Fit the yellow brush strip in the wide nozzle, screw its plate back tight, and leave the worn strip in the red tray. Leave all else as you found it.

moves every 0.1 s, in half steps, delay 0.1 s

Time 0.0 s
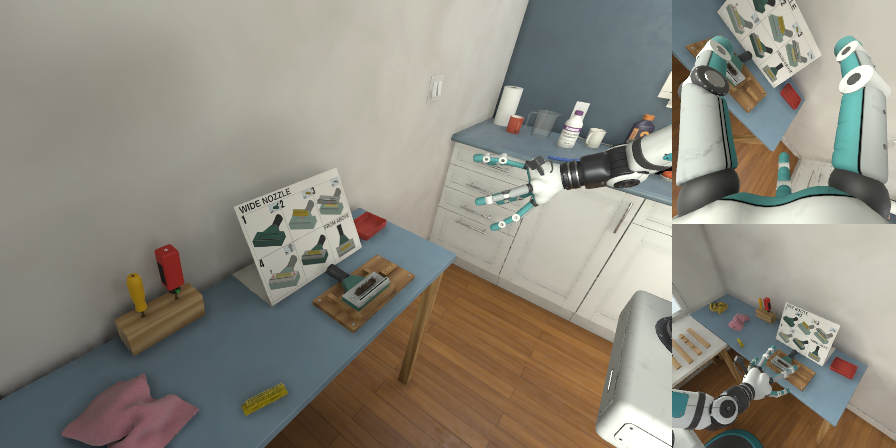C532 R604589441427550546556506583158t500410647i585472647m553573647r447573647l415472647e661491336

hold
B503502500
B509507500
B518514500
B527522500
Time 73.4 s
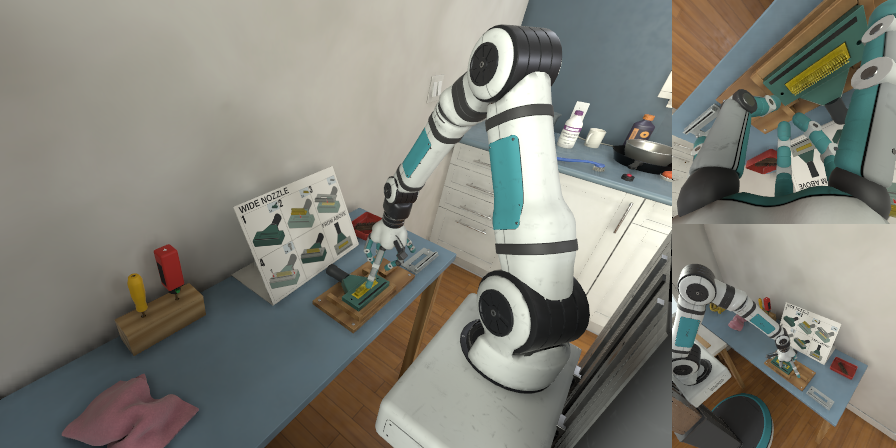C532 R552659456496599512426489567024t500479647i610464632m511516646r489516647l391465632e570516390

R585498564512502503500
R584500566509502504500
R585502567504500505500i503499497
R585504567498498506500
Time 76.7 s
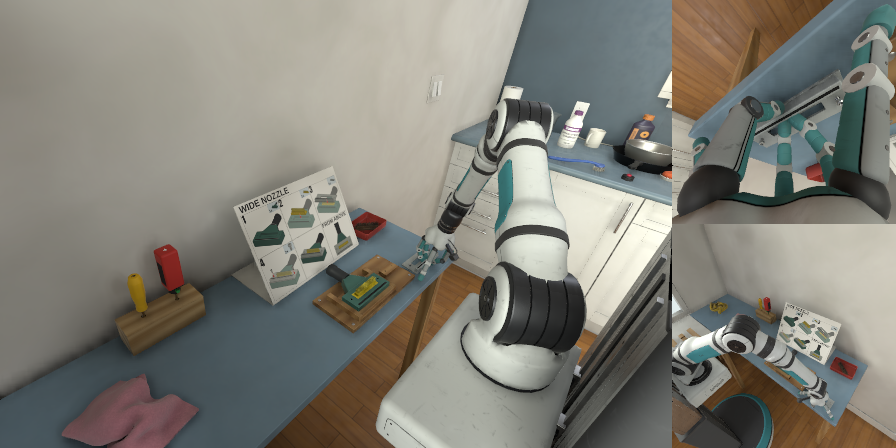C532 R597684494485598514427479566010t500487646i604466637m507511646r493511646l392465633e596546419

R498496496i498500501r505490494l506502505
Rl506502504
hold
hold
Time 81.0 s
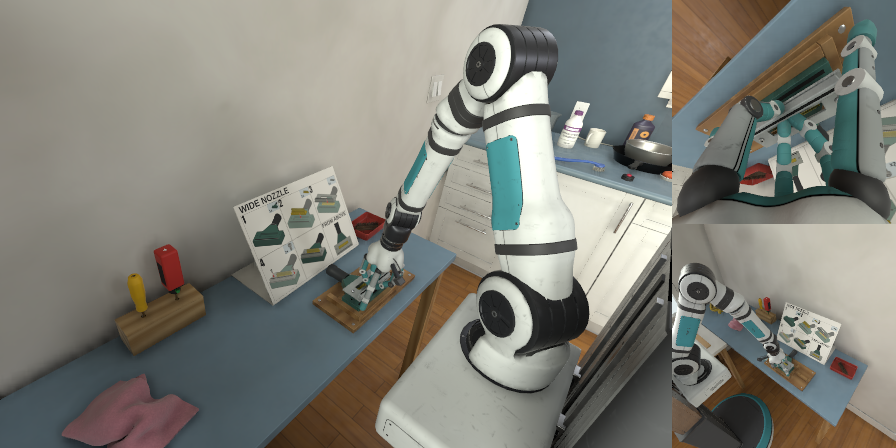C532 R544667440487599511426483565010t500487646i597468642m508510646r493510646l410471645e567515389

R502512501
R503516499499500497500
R501516498
R500512500
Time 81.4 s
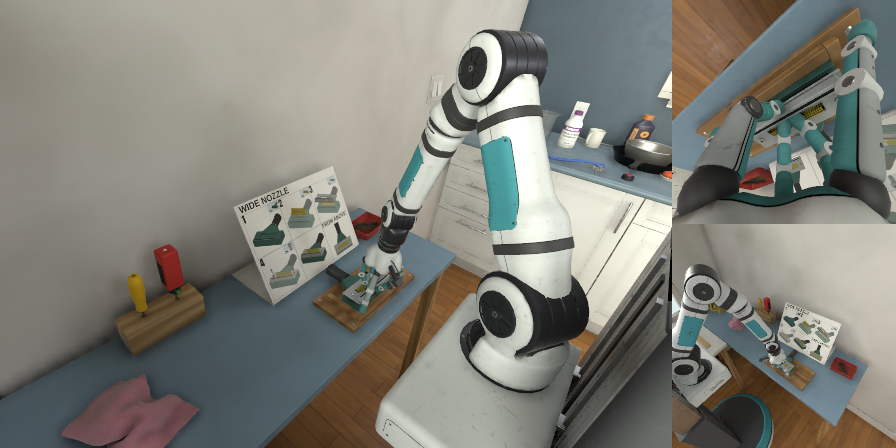C532 R544671441491599509425487565010t500487646i597468642m508510646r493510646l410471645e566517391

R501510498
R501508498m497491495r503489494
hold
R501502498
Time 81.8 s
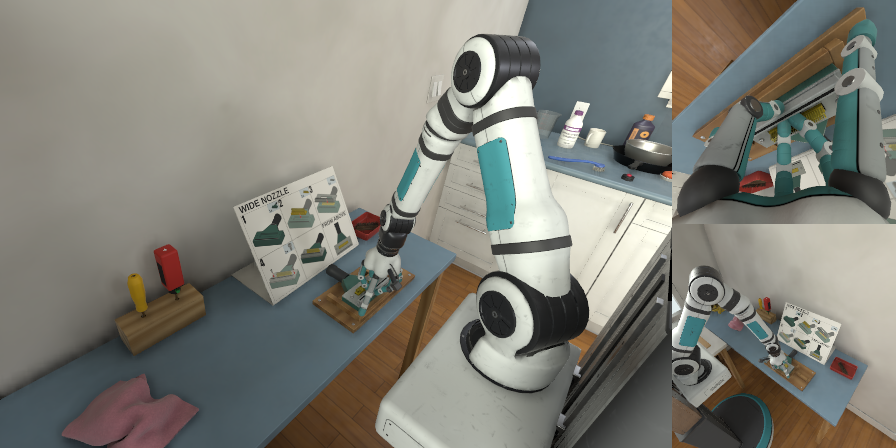C532 R544673441491599509425487565009t500487646i597468642m508510646r493510646l410471645e565519393

hold
hold
hold
R502498501t500507496i501500499m499496498r501495497
Rt500501500i501500500m500499500r500499500
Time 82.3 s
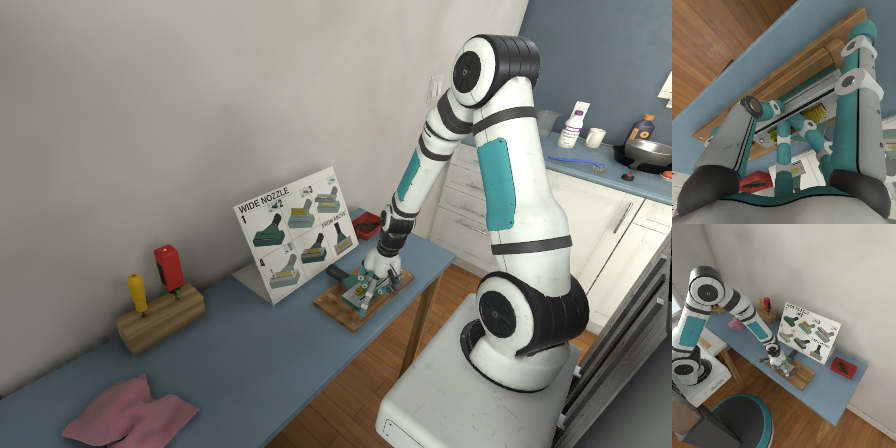C532 R544673441491599510425487565009t500487647i597468642m507510646r493510646l410471645e565519393

Rt500499500m500501500r500501500
R501498498i501499499m501501500r499501500
Rt500500499m501501500r499501500
R501498498t500500499i501500500m501502500r498502500l499500499
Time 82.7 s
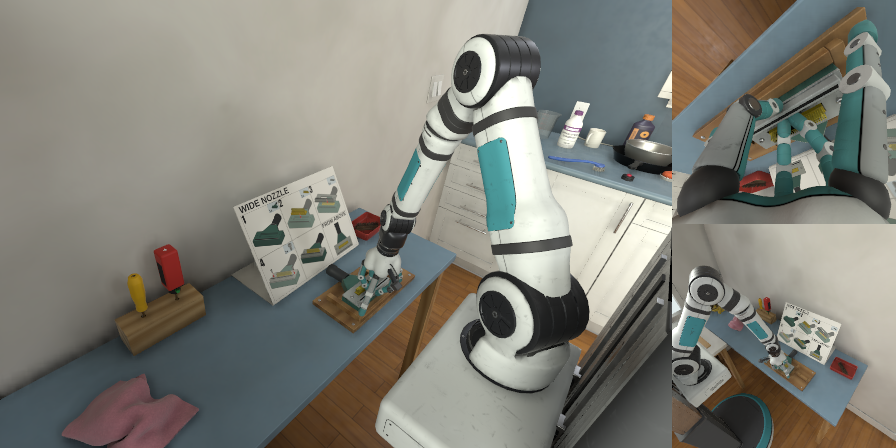C532 R544673441491599510425487565012t500484647i597468642m508511646r492511646l410471645e565519393

R501488498t500498499m502503500r497503500
R501478498t500498499i501500500m503503500r497503500
R498468496t500498500i501500499l497499499
R492462497i507498495l488496493
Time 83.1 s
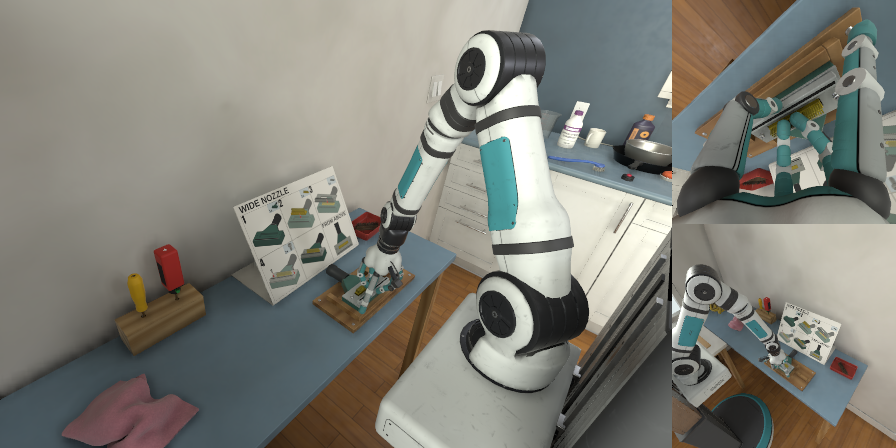C532 R544670441491599510425487565018t500483646i597468642m510513645r490513646l409471644e565518391

R483446496i508497494m500501501r500501501l485495491
R477436495i509497493l485495490
R478440493i507498494l489497492
R484456495i507498494l493498494
